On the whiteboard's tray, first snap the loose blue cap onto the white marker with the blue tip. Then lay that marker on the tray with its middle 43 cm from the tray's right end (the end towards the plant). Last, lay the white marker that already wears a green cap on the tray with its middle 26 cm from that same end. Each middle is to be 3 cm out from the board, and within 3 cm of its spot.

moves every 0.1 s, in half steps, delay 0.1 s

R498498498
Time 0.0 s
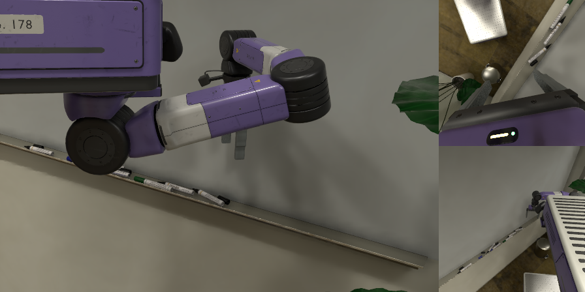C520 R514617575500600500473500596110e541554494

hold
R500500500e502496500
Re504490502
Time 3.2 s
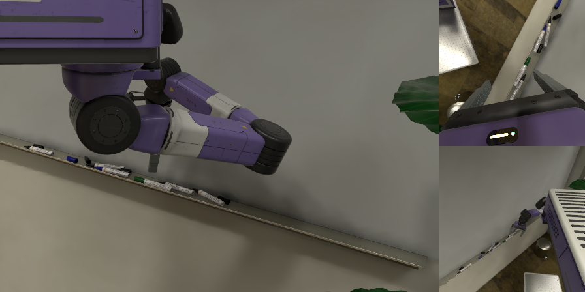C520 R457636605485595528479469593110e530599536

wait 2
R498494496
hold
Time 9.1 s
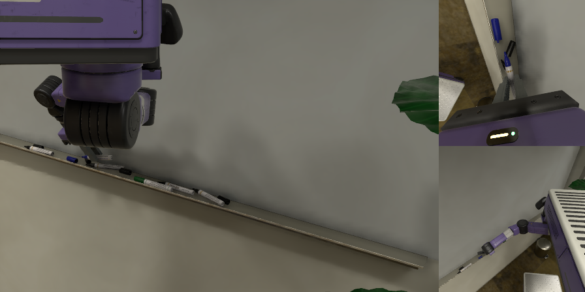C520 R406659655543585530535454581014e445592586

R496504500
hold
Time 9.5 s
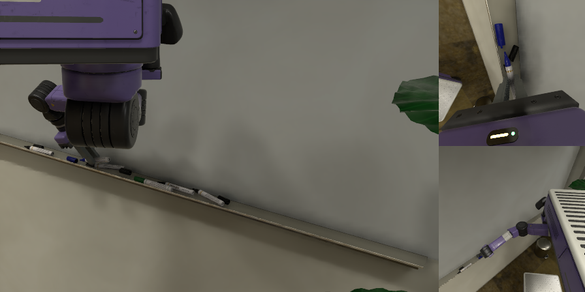C520 R405660656544585530535453581014e444593586

R498498498
R488500500500504498500
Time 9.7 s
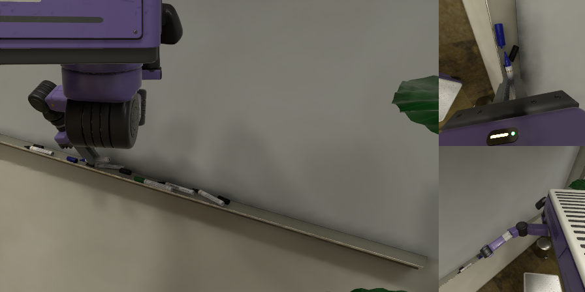C520 R405661656544585530535453581014e444593586

R478502503498508498500
R470504509500508500500
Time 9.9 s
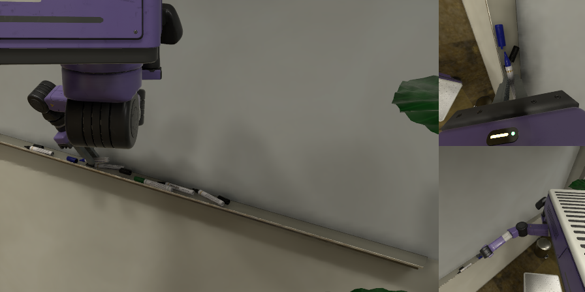C520 R403661656546584528536453581014e438593585

R470506511504506504500
R468508511506506506500
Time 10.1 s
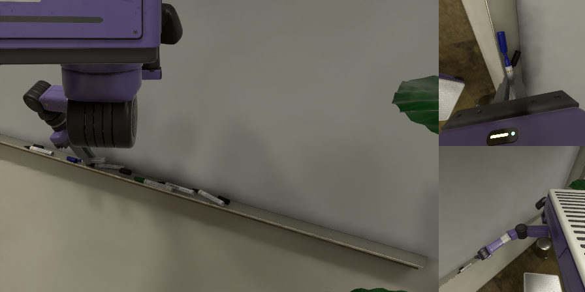C520 R400662657546585527539454580014e433592584

R469508513506506508500
R470506511506506506500
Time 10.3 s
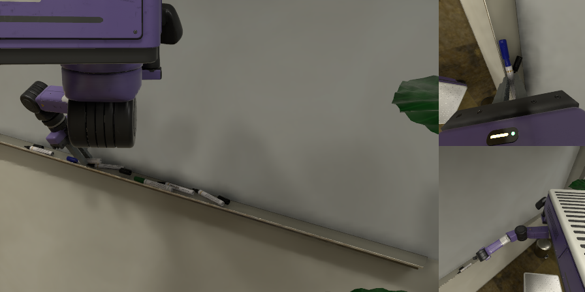C520 R397663659545585527542453578014e428593583

R474504511506504504500
R478502511504502504500
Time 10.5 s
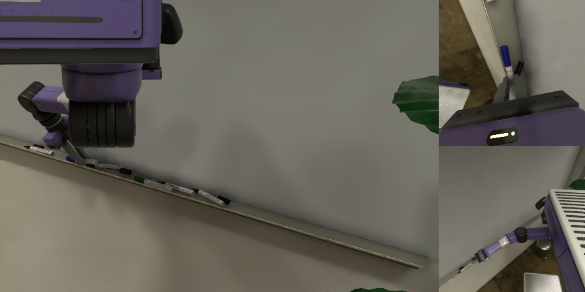C520 R394664660543586528545453576014e424592582

R484500509
R484496507504500506500
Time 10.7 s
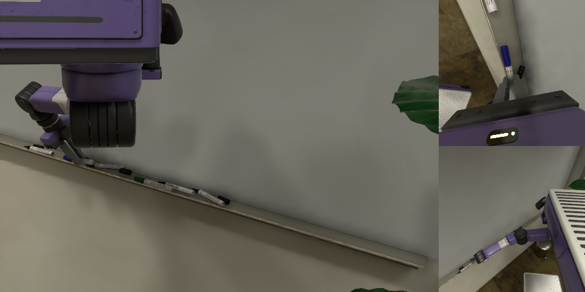C520 R392664662542586529546452575014e420592581

R486492505510500510500
R492488504513502517500
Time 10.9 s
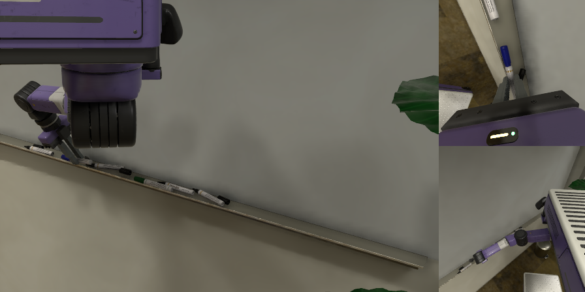C520 R390664663540586530547452574014e423592582

R494486498515504521500
R498484494519508525500
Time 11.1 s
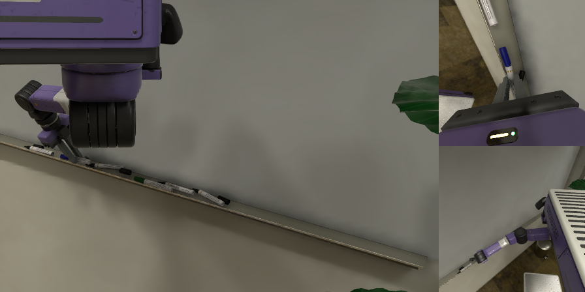C520 R389663663535587535551451571014e431593584

R498482492519510523500
R498488494511508514500
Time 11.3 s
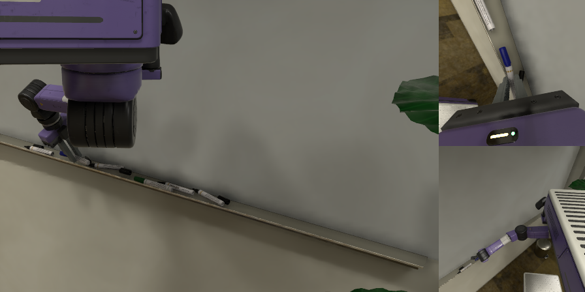C520 R389661663528587541558451565014e440594585

hold
hold
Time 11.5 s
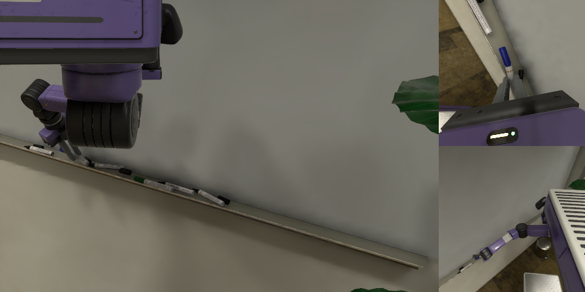C520 R388661662525587543561451562014e441595585

hold
R521498479500510504500
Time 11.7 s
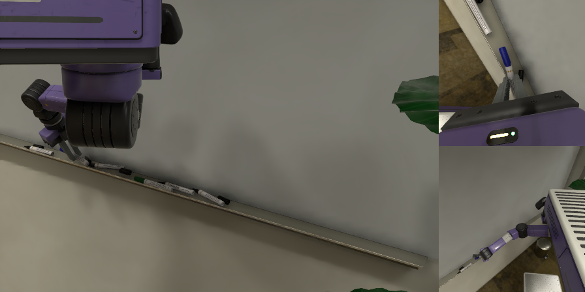C520 R388661662525587543561451562014e441595585

R542498462500520510500e556524496
R558500450499528514500
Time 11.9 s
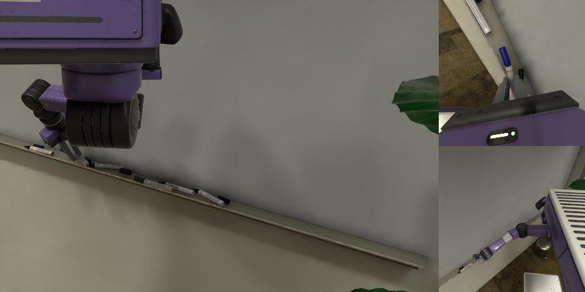C520 R391661659526587542566453559014e448597584

R566500443499534514500
R568500441499536514500e578512491
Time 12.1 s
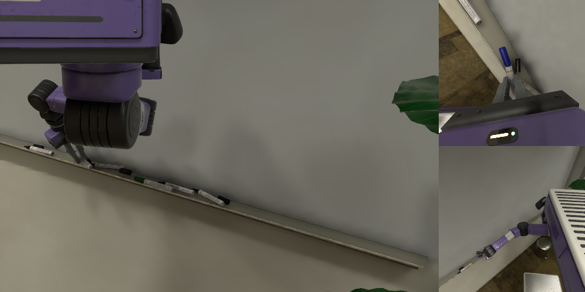C520 R397661654525589539574457551014e456601583

R566500441497536514500e574502491
R566498445497538514500e574496489
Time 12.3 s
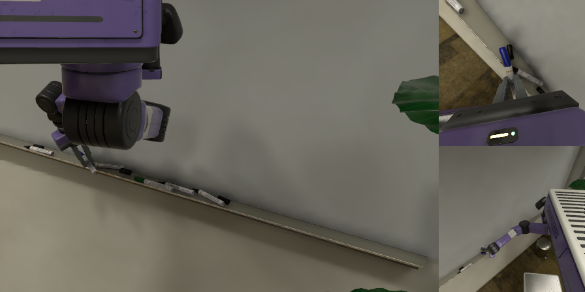C520 R405661647525590536583461540014e465601582

R566500445499538514500e573498485
R564498446499536514500e573492483
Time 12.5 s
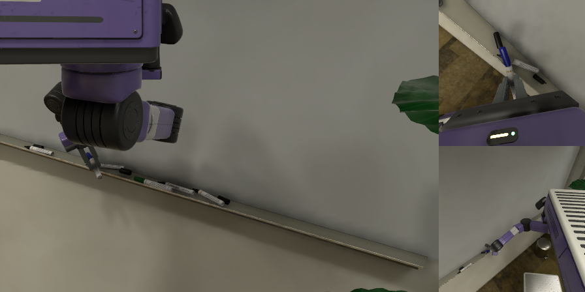C520 R412661641524591532590466528014e473601580

R564498446497536516500e575496477
R564496448497536516500e575486477
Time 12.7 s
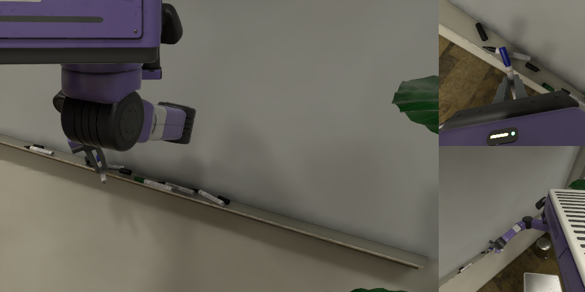C520 R418661636523593530594471516014e482600578

R564496450497536514500e571492473
R564494454499536514500e569498467
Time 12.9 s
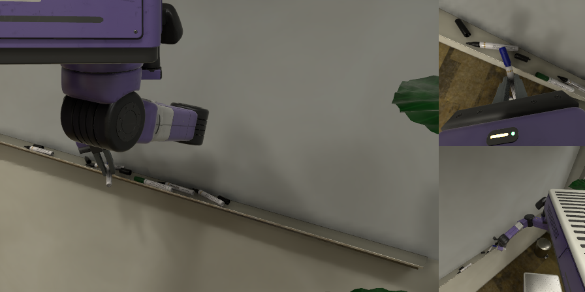C520 R425661630521594526597477503014e490599575

R564494456499536516500e571492463
R564494458499536516500e570496459
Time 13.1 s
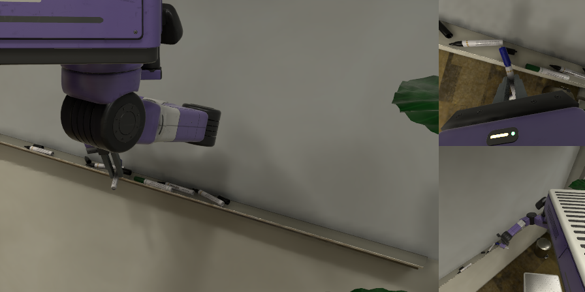C520 R432661625519595524598483490014e498599570

R565494462499536516500
R567494469497536514500
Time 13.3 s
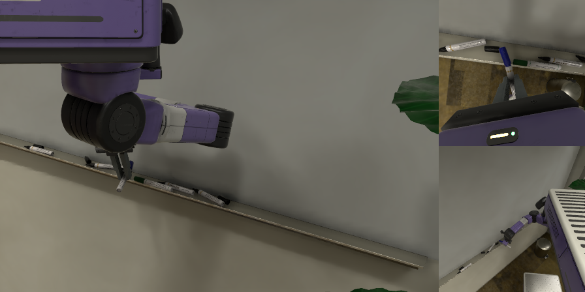C520 R439661621516596521597489476014e505600565

R567492473499534514500
R559494478500530512500
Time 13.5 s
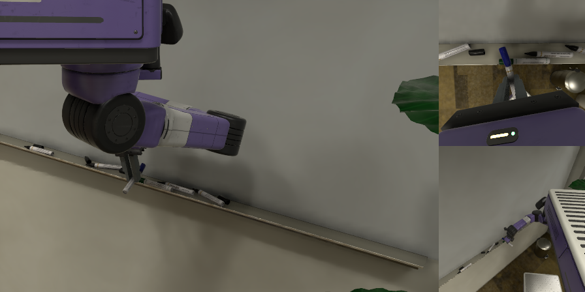C520 R447660618513597519593494464014e511602559

R547494486500524510500
R526496493500514506500
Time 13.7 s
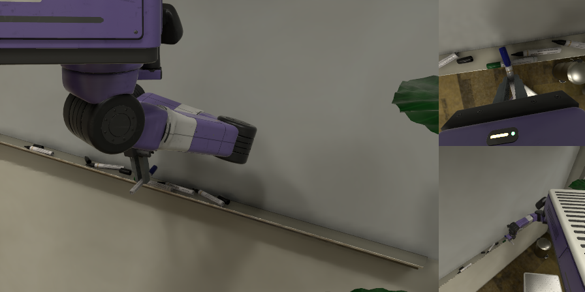C520 R453660616511598518589499454014e515604554

R508498496
R500498498500500498500
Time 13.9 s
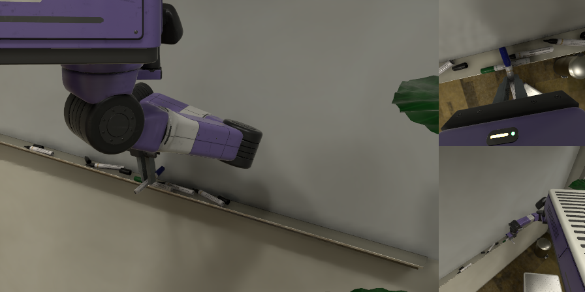C520 R455660616509598518587501450014e516604553

hold
hold
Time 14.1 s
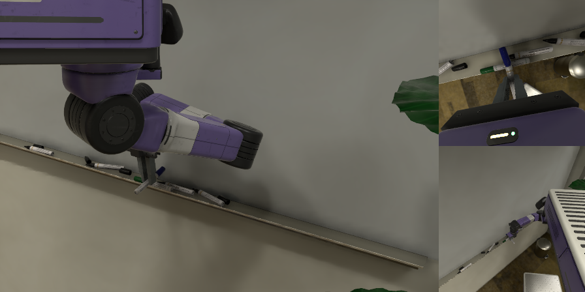C520 R455660615510598517587500450014e516604553

R504498506
R509498514
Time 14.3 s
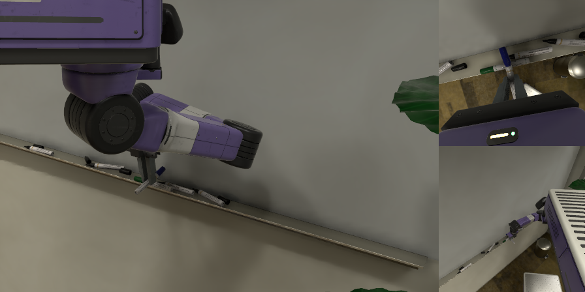C520 R455660616510598517587500450014e516604553

R507500514
R504502508
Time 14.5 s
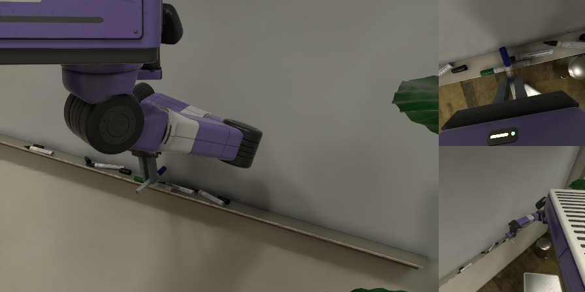C520 R456660618510598517587500450014e516603553

R504502506
R506500506
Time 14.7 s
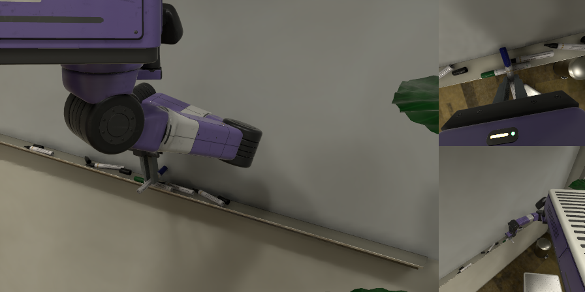C520 R457661619510598517587500451014e515603554

R504498506
R506496508
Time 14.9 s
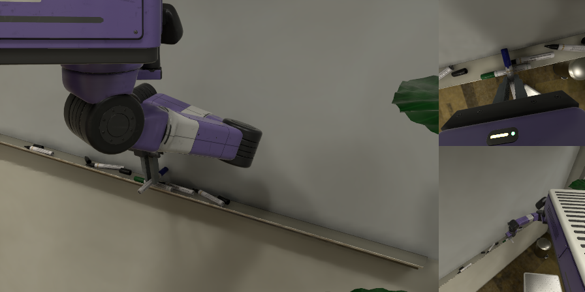C520 R457661619510598517587500451014e515603554

R506496510
R508496512
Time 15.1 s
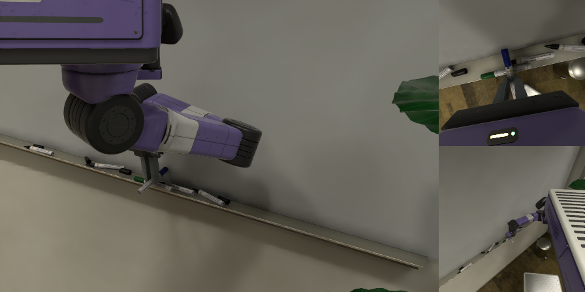C520 R457661619510598516587500451014e515603554

hold
hold
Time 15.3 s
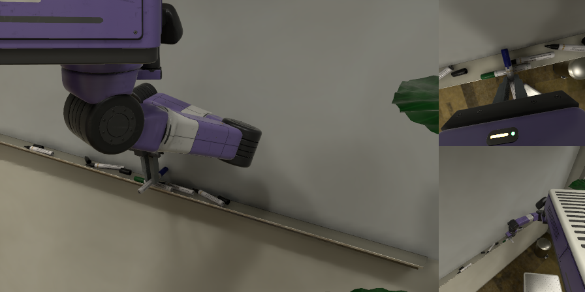C520 R457661619510598516587499451014e515603554

R503498486504496498500
R503498462504492496500
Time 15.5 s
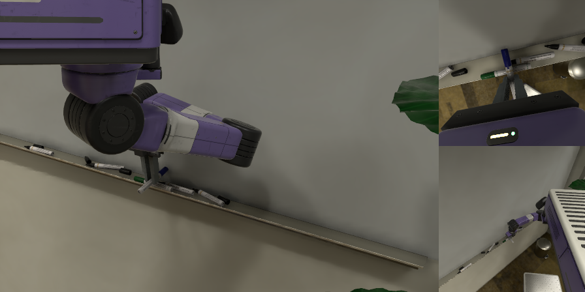C520 R457661619510598516587500451014e516603553

R526498447500480494500
R556498452496468492500
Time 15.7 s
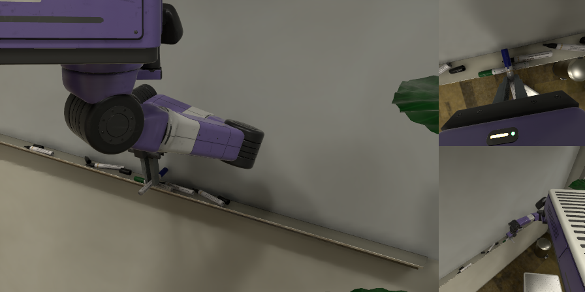C520 R458661614511598518589499455014e520603549

R572500455494464492500
R574498457496464492500
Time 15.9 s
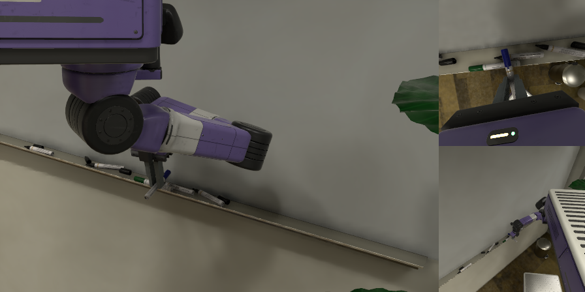C520 R465661609511598518594495467014e525601542

R574498461496464490500
R575498463496464490500
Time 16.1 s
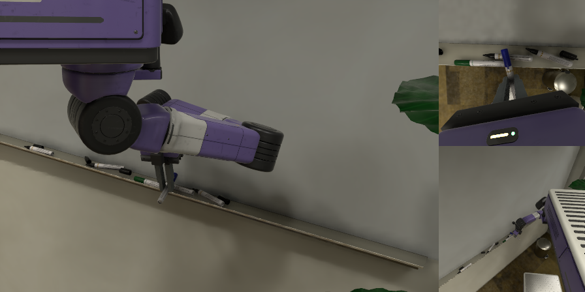C520 R473661605512597519598492481014e531598535

R573498465496464490500
R573496465496464490500
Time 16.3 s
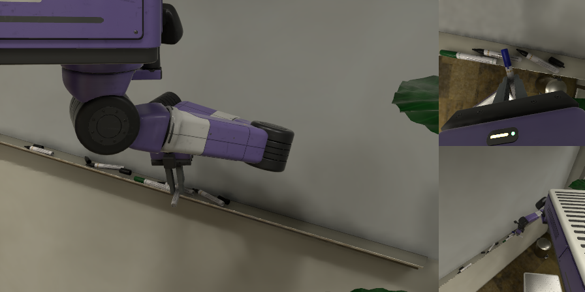C520 R482661601513597519599488495014e535595527

R575496467496464490500
R575496471496464492500
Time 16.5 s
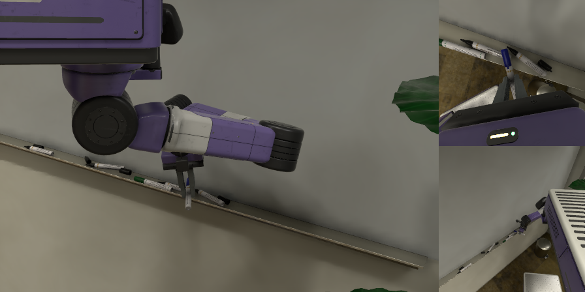C520 R490661597514597520598484508014e539591519

R573496471496464492500
R573494473498464490500
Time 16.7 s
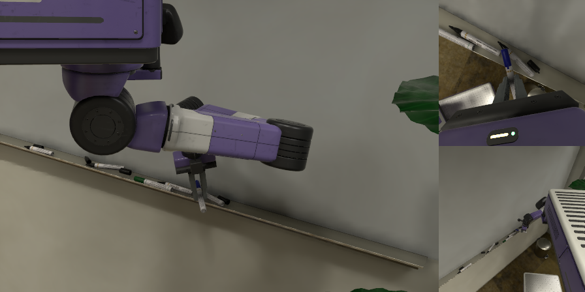C520 R498661594515597520596481522014e542587512

R571494475498464490500
R571494477498464490500
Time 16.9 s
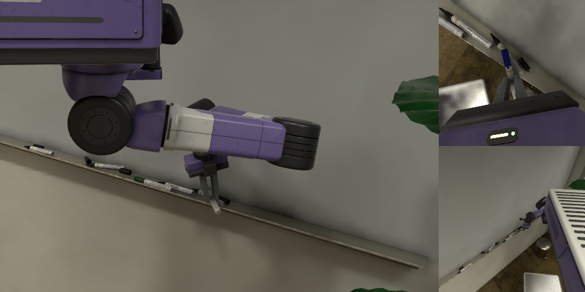C520 R506661591515596522591478535014e543584504

R571494479496464490500
R569494479496462490500
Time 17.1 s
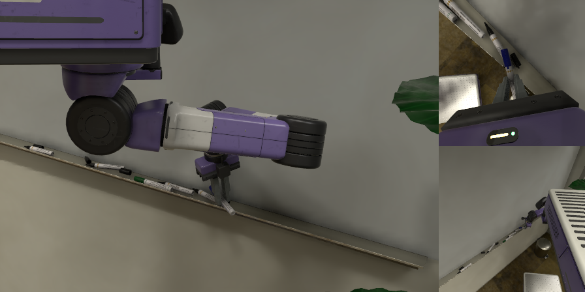C520 R514661588516596523584475548014e544580498

R569494481498462492500
R569492483498464492500
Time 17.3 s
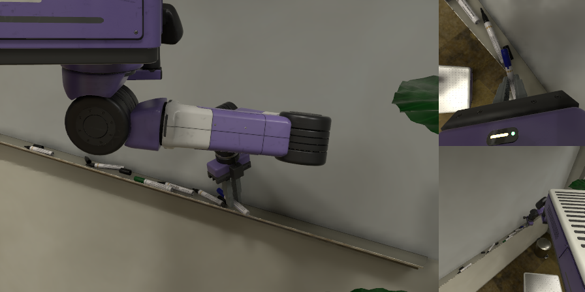C520 R521660586516596524575473560014e545577492

R567492485496464490500
R563496486496464490500
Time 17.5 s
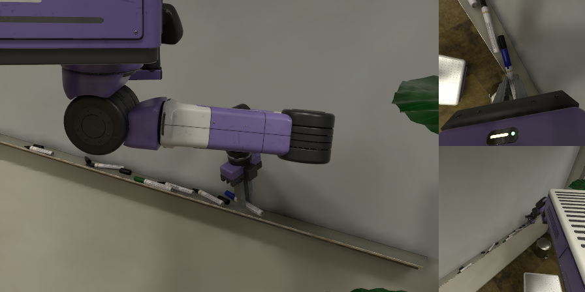C520 R529660584515596525566471570014e545573488

R554508492498470492500
R546520498500476492500
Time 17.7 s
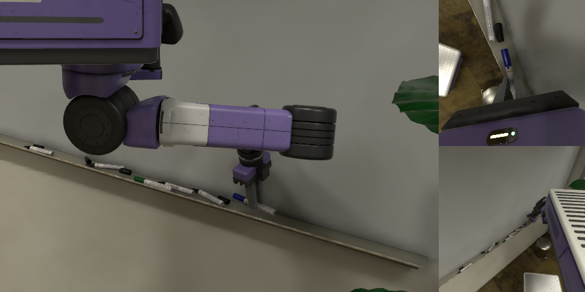C520 R536660583515595526555470578014e545572485

R528528503500486496500
R512526506
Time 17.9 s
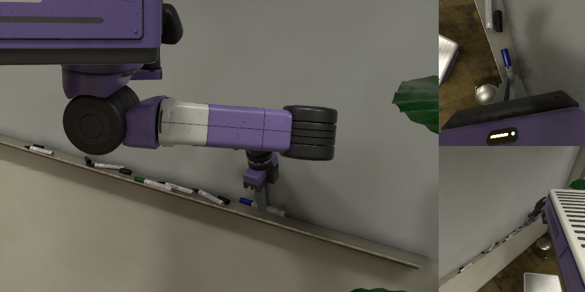C520 R540663583515595527548469582014e545574484

R502514504
R498504500
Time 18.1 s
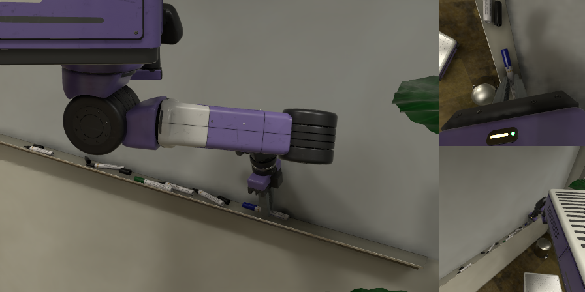C520 R541666584515595527547469583014e545575485

hold
hold
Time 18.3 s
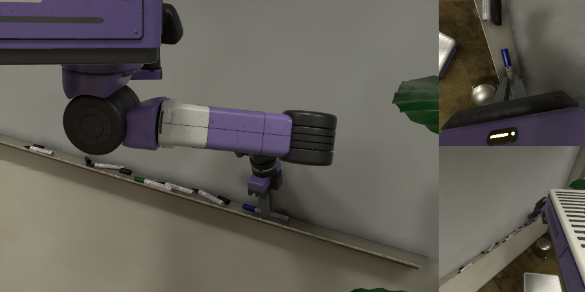C520 R541666584515595527547469582014e545575485

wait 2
R498496502
R496496502
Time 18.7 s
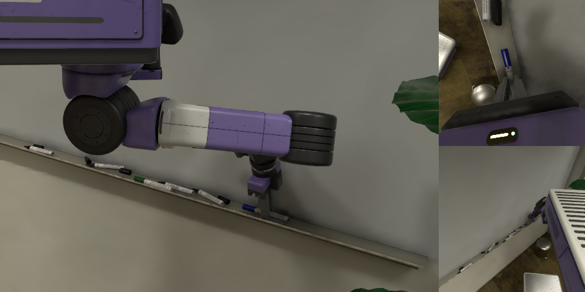C520 R541666584515595527547469582014e545575485

hold
hold
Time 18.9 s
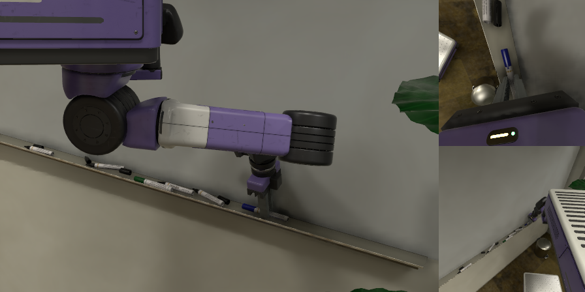C520 R541666584515595527547469582014e545575486

hold
R500498500500500500510
R500498500500500500508
hold
